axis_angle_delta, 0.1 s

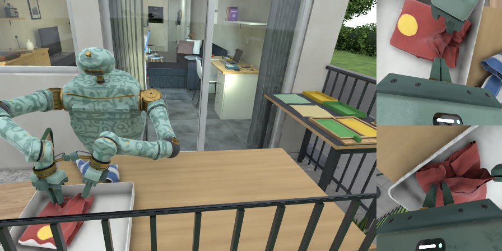R 590 -67 826, 3 11 -99, 24 96 11, 18. L 595 40 861, 17 -43 -89, -99 -7 -16, 1. Base. Camera 1263 360 1461, -90 6 -43, 5 100 4

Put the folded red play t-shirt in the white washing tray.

right position: 0.1 0.0 0.0; rotation: 0.83 -0.56 0.00 0.5; gripper: 0.9
left position: 0.0 0.0 0.0; gripper: 0.0
base: 0.0 0.0 0.0
